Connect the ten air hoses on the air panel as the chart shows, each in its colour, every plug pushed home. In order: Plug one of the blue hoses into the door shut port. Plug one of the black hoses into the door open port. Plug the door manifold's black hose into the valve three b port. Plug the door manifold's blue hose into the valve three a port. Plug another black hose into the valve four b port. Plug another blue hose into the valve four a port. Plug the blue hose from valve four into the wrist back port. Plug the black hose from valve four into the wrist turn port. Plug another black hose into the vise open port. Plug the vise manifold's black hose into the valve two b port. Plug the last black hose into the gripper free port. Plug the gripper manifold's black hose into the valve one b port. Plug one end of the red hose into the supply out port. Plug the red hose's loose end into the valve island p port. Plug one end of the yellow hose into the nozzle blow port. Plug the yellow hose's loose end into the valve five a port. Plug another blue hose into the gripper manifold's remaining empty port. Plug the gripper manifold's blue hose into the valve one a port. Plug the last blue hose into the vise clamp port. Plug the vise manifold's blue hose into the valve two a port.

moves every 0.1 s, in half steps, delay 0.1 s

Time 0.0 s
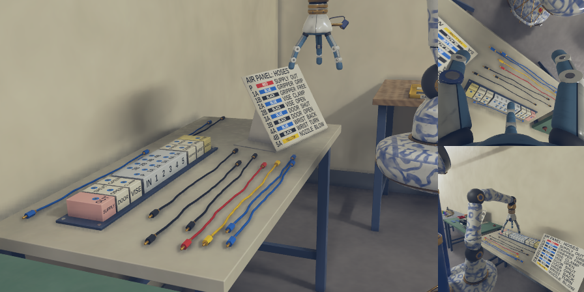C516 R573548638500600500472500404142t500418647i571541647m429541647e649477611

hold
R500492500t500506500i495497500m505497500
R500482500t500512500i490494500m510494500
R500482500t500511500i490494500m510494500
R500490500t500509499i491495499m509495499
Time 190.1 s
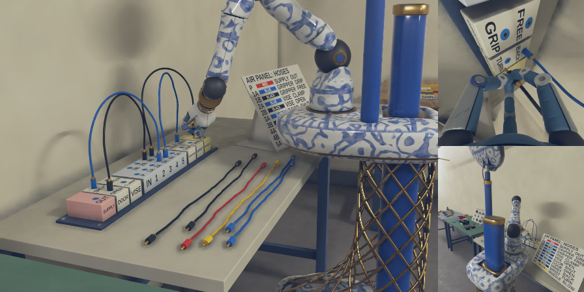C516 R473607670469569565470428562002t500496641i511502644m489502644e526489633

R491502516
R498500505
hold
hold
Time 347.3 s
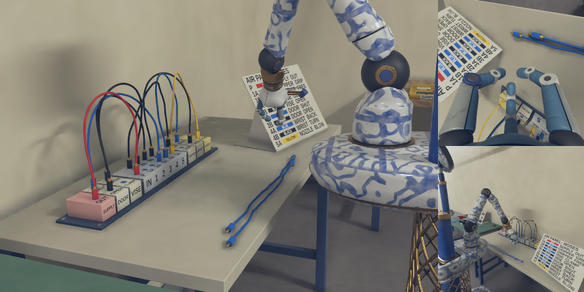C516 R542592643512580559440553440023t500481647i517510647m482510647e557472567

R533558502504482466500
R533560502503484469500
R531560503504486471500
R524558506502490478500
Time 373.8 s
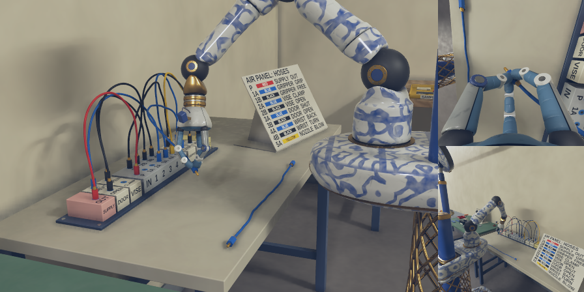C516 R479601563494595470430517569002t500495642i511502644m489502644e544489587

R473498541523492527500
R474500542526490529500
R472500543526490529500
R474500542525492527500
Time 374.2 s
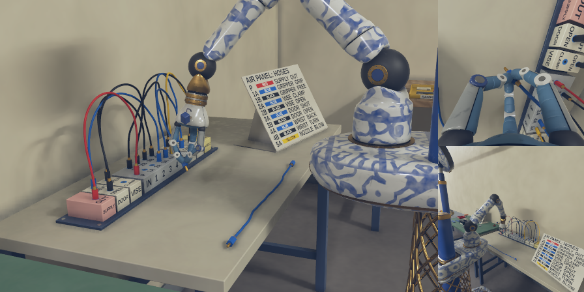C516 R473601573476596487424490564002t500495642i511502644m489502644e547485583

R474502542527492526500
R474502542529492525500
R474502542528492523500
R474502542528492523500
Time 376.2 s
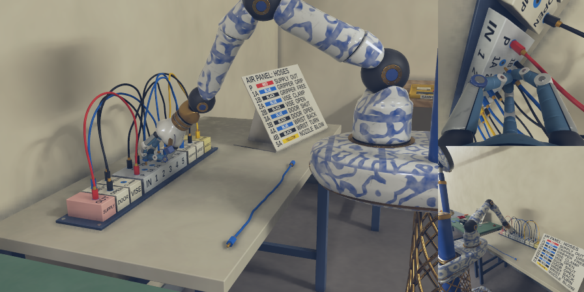C516 R444607603433569528436428527002t500495641i511502644m489502644e526500556

R490512497
R490512497499500496500
hold
R500502500
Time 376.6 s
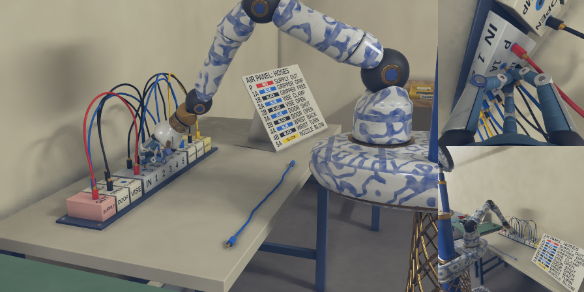C516 R442609603435571527435429527002t500495641i511502644m489502644e525502557

R500504500
R500506500
R500506500
R502508499
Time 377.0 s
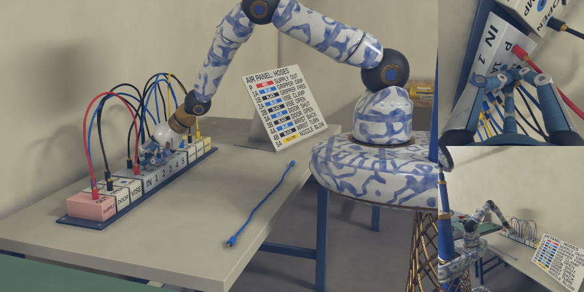C516 R442610603435571527434430527002t500495641i511502644m489502644e525503557

R500508500
Rm525490482
Ri476490482
hold
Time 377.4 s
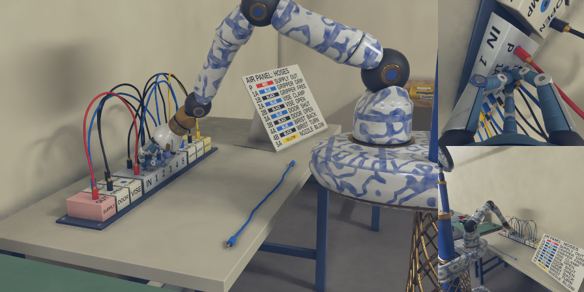C516 R442611603435571527434430527002t500496641i511502644m489502644e524504557

hold
R502504499t500514490i471488477m529487477
R503506497499500496500t500515489i470487475m530487475
R503510497497500493500
R503510497497500493500
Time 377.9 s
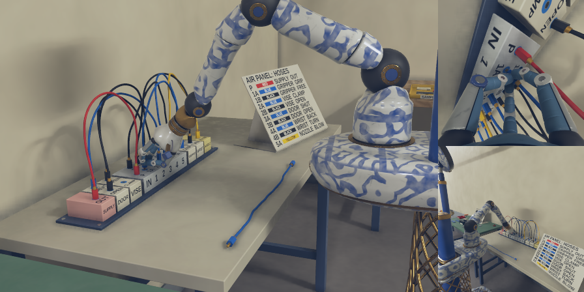C516 R442612603436572527433431528001t500497640i511502644m489503644e524504557

R503510497497500493500
R501514497497500493500m531486474
R502516499496500491500t500511492
R504518499496500491500
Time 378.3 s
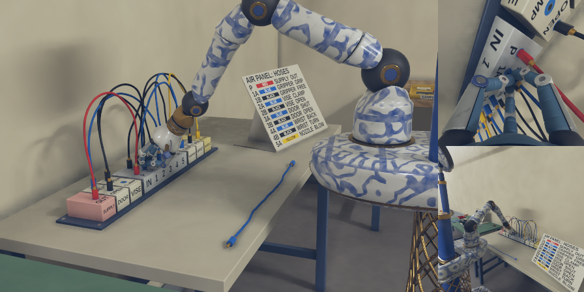C516 R442613603439575526431434529000t500500638i511503645m489504645e525503560

R504518499497500493500
R504520499
R503518497
R503516497
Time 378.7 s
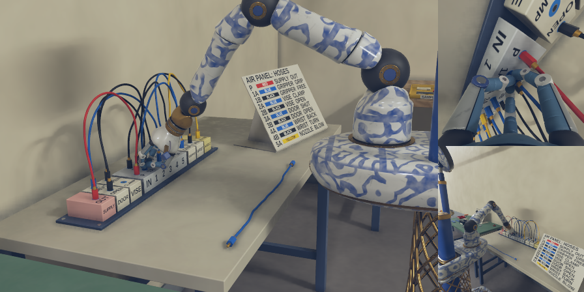C516 R442614603441577525429436529000t500500638i511504645m489504645e525504562

hold
hold
R503508497t500507495i473486477m528486477
R503500497t500497502i485493490m516493490
R503492497t500485507i500502499m500502499
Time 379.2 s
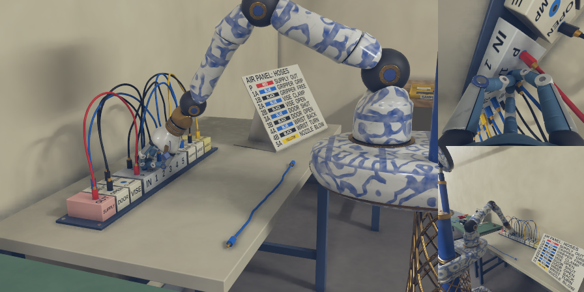C516 R442614603441577525429436530000t500500638i511504645m489504645e525504562

R507484495t500481508i506506502m494506502
R512476493t500483507i507508502m494507502
R519474493m494507502
R530476488t500498501i503502501m498502501
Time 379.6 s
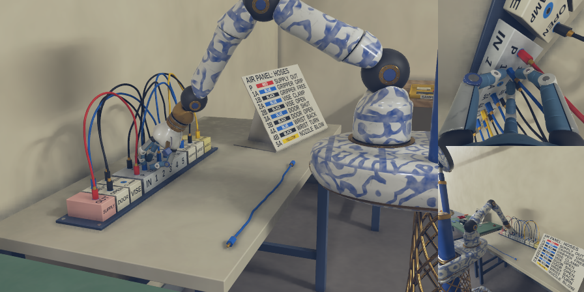C516 R444612602442578525428437530018t500483646i515508646m485508646e526501562

R543478483
R555480475496502500500m501499500
R561484470491504499500
R559488464485508499500
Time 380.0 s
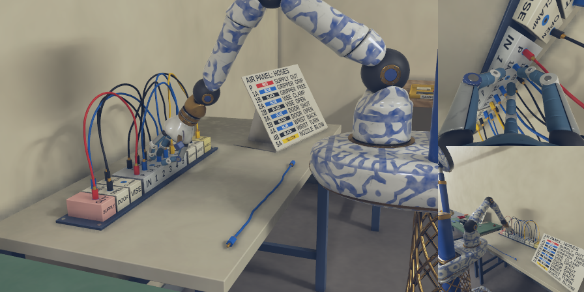C516 R454606597442578524429437532024t500480647i518510647m483510647e531493558

R552492463478512498500
R545494461473514497500
R542494460469516497500
R540494459466518496500
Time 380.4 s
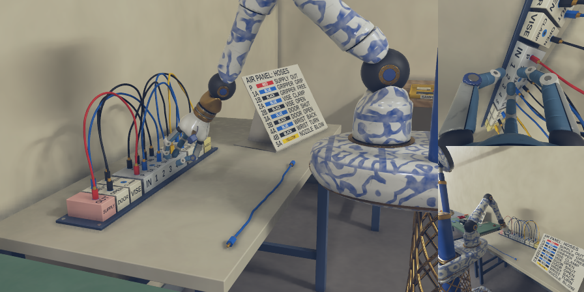C516 R466605589444582516432444548024t500480647i518510647m483510647e538485561

R540496459466518494500
R540496459466520494500
R537494458466520494500
R535496457465518492500
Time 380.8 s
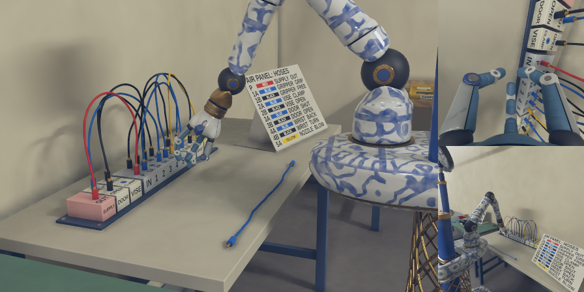C516 R474604579448586503439461569024t500480647i518510647m483510647e546480570

R535496457465518492500
R532496455467520491500
R528498451466520490500
R525500449466520490500
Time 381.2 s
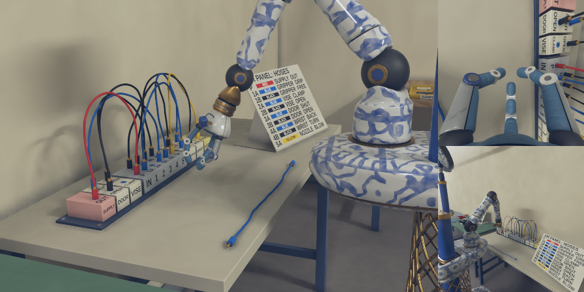C516 R482603569453588489449483584024t500480647i518510647m483510647e553479581

R524500450468520489500
R525500448467518487500
R523500448467520487500
R524500450469520486500
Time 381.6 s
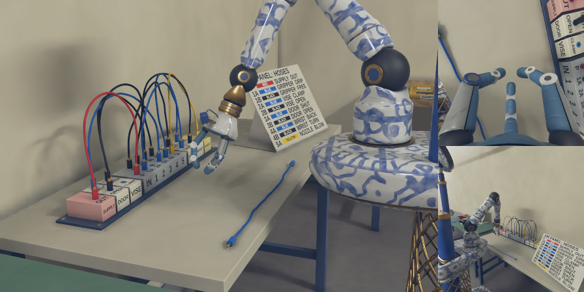C516 R488603558458587475462508592024t500480647i518510647m483510647e556481589

R525500449468518484500
R524500450470518484500
R524502450470520484500
R526504451470518484500
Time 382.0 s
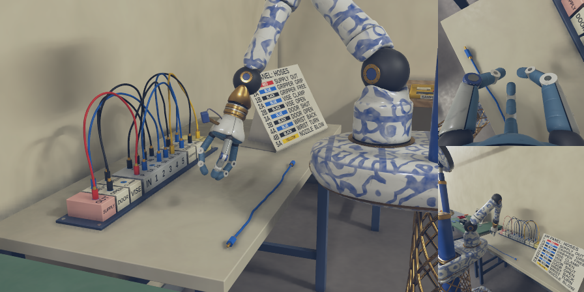C516 R493603546463585462478532592024t500480647i518510647m483510647e557484596

R529506452471518481500
R528510455471518481500
R529516452471518481500
R530516456473516480500
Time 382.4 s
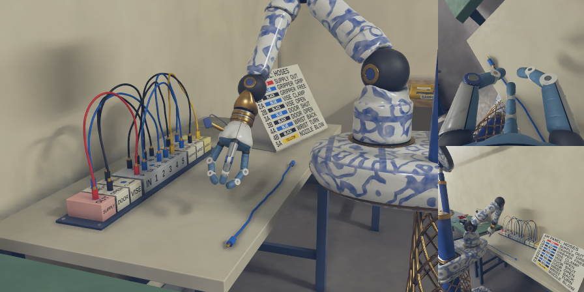C516 R499605535468580449497553585024t500480647i518510647m483510647e556491603

R530518456474516478500
R530520456474516478500
R525522460478514481500
R517530468484510487500
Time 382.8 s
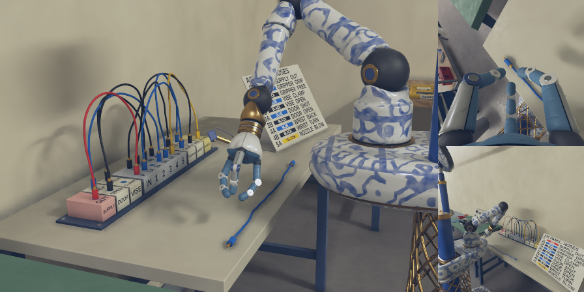C516 R506609525473574438517567572024t500480647i518510647m483510647e553502610

R511538474488506492500
R505538481493502494500
R501532491
R499520496
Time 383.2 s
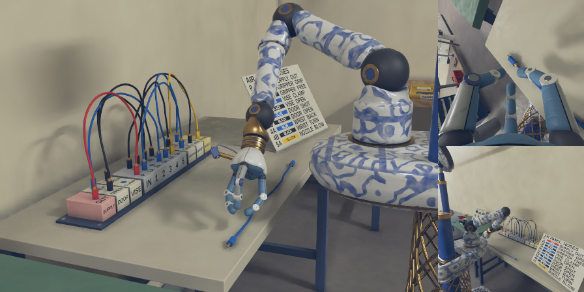C516 R508617520476571434524571567024t500480647i518510647m483510647e549514614

R499508498
hold
hold
hold
R492508479498502501500
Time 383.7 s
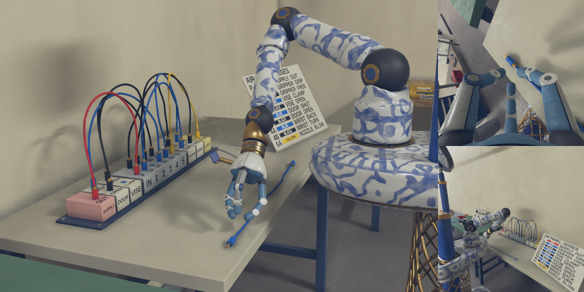C516 R508619520476571434524571567024t500480647i518510647m483510647e547517613

R483518457497504499500
R479524452
R484524459500502500500
R489526472
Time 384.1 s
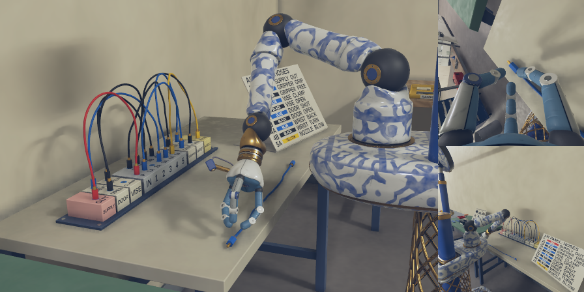C516 R505622513475570433525571566024t500480647i518510647m483510647e541522610

R494528485
R498528494e490528497
R499524498e492522497
R502514499e495510498
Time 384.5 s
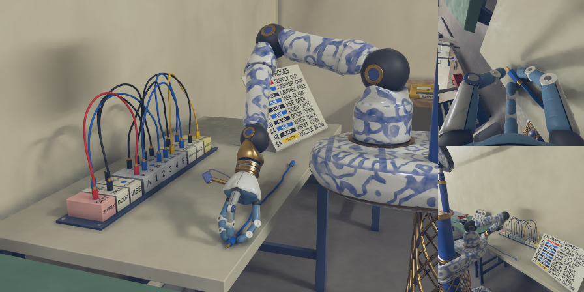C516 R503628509474570433525571565023t500480647i518510646m483510647e536529607

Ri500504501
R499506498m499506502
Ri500506502m498507502
Rt500504500i498505502m501504502
Rt500506499i496503501m503502501
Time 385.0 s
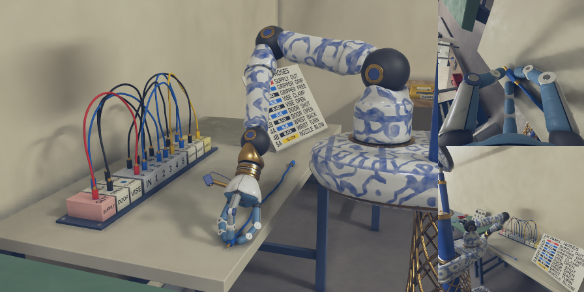C516 R503629509474570433525571565020t500480647i517505645m484505645e536530607

R499504498t500506499i495502501m504502501
Rt500505500i495502501m504502501
Rt500504498i494501498m505501498
Rt500512493i484495491m516495491
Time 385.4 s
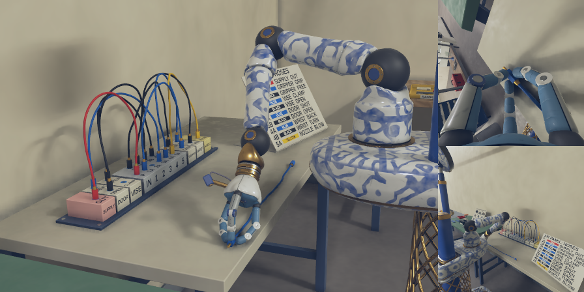C516 R503629509474570433525571565013t500486647i515504646m486504646e536530607

Rt500519488i475490483m525490483
Rt500518489i474490482m526489482
Rt500514492i479494487m521493487
Rt500514492i478494486m522493486
Rt500514491i477493485m523492485
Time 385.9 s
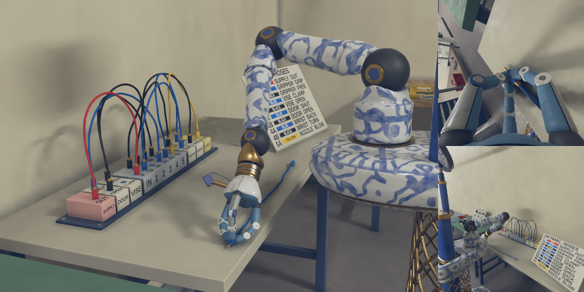C516 R503629508474570433525572565004t500491643i511501644m489501643e536530607

Rt500515491i476493484m524492484
hold
R498500501
R498498501
R498498501t500515491i476491483m524491483
R500494500
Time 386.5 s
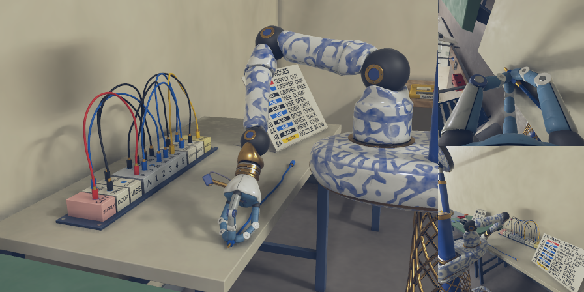C516 R503629508474570433525572565003t500493643i511502644m489502644e536529607

R499478503
R499462503501500502500
R496456506507498506500
R491456510509496507500
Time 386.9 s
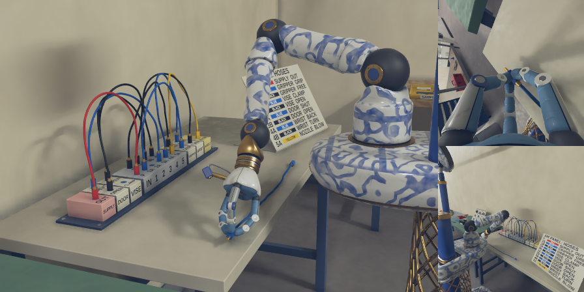C516 R503623509474570434524571566003t500494642i512502644m490503644e537525607

R492472507507496506500
R497490503
hold
hold
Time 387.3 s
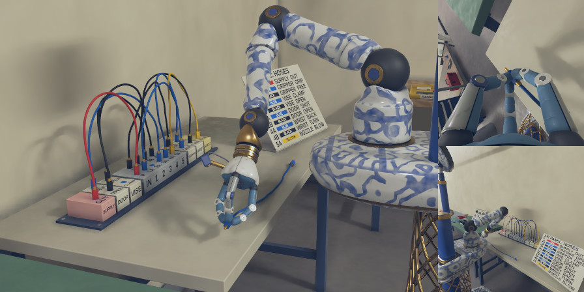C516 R501618510472572436520569569003t500495642i512502644m490503644e538516604

hold
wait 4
R490482513510494509500
R477464524520488518500
R474460527523486521500
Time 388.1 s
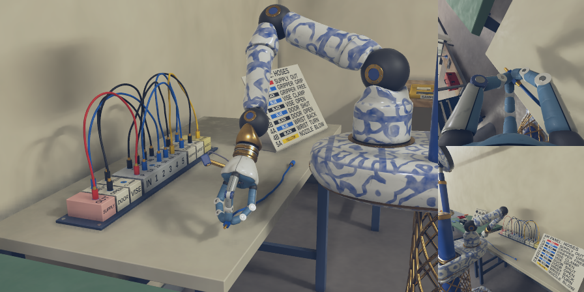C516 R500617511471573438518568571003t500495642i512502644m490503644e538513603

R473462530526484522500
R469460531528484521500
R470462529528484521500
R471464530529484521500
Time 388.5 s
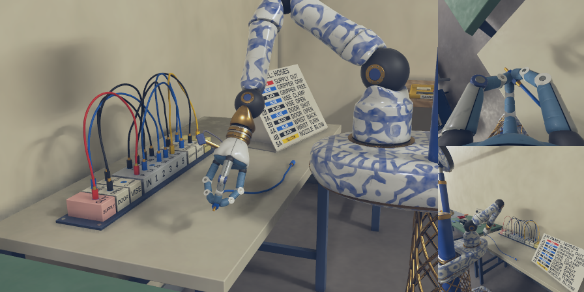C516 R494609518466579449499554584002t500495642i512502644m489503644e542496593

R470468533529484519500
R466476535529484519500
R464486535528484517500
R465492537530482516500
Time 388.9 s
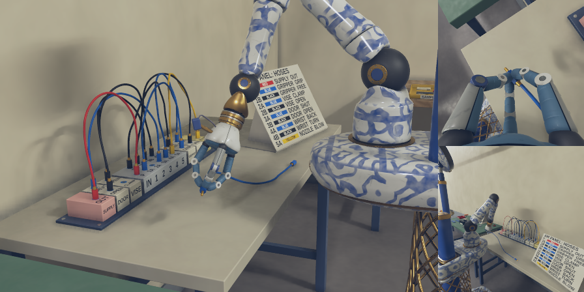C516 R487602526459583461481534592002t500495642i512502644m489503644e547484582

R464496540532482516500
R460498541532484516500
R460500541532484516500
R463500542531482514500
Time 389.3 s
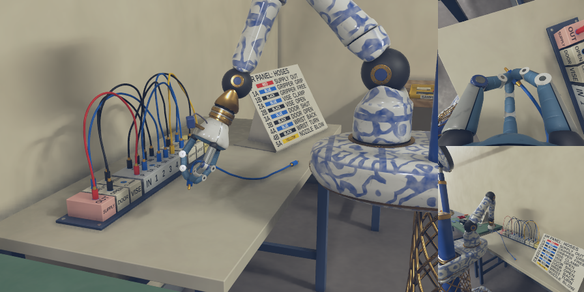C516 R479601534454585474465510593002t500495642i511502644m489503644e547480572

R465500542533482513500t500511493i476491483m523490483
R462500540535484512500
R461500539532484511500
R462500540534484510500
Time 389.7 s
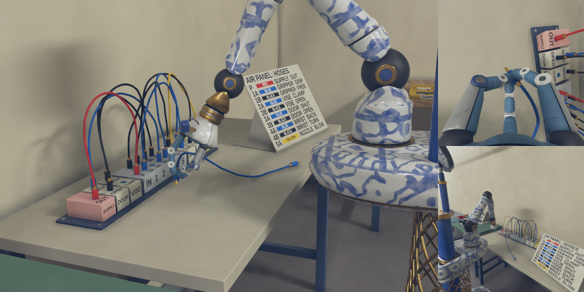C516 R470601544448584487453484587002t500496642i511503644m489502644e545479561

R463500542534484510500
R462500540533484509500
R462502540535484508500
R462502540535484508500
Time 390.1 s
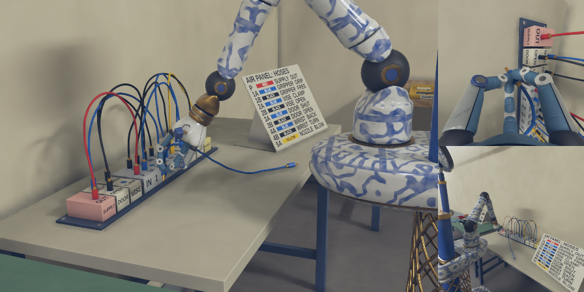C516 R462601553443582500445461574002t500496642i511503644m489502644e542481552

R464504540535484508500
R463504542536484505500
R463504542536486505500
R462506540534486504500
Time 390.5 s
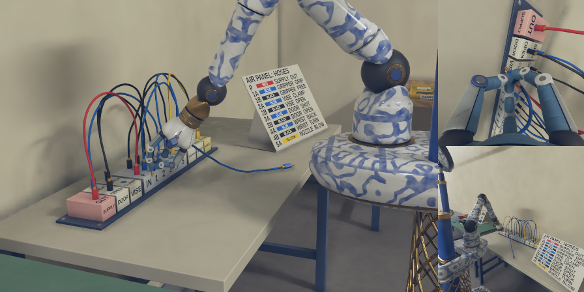C516 R453601562438577513439442553002t500496642i511503644m489502644e537486541

R461508539533488502500e475548447
R459514537529490502500e474552454
R455518533520492503500
R453522529511496502500
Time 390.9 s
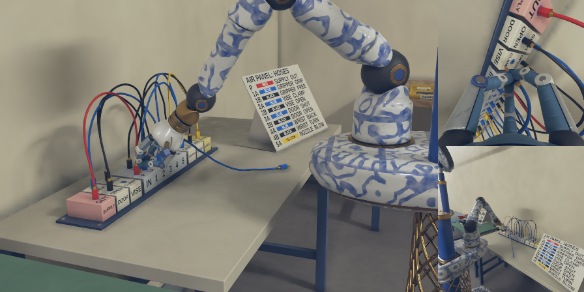C516 R444603571435572524436431532002t500496642i511503644m489502644e532495532

R456524524507500502500
R462518519
R473512513
R484506508
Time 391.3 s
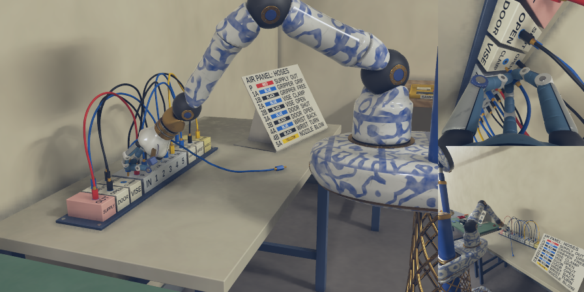C516 R435607576434570528436428527002t500496642i511503644m489502644e526504533

hold
hold
hold
hold
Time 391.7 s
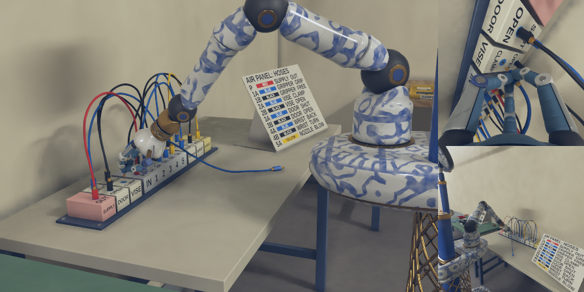C516 R433607577434569528436428527002t500496642i511503644m489502644e525506535

hold
R495508498503500492500
R492514495506500489500
R494512496505500492500
R499508498
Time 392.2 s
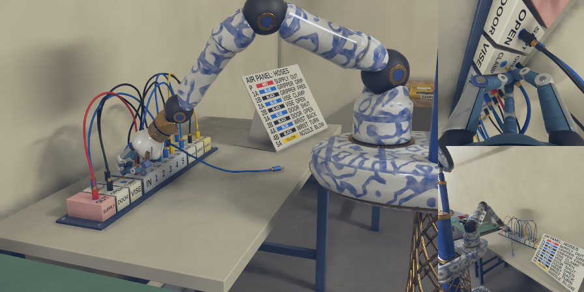C516 R432609577437571529433430525002t500496642i511503644m489502644e524508534

hold
R500504500
R500506500
R501506502
